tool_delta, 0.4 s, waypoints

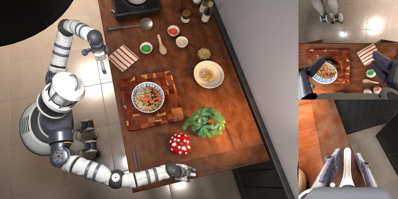R 268 1348 42, 58 81 -7, -11 0 -99, 43. L -229 1091 618, 0 100 0, -22 0 98, 120. Camera 1382, 2 94 35, 100 -2 0

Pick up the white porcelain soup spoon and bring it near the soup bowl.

R500500500500500500460 L500500500
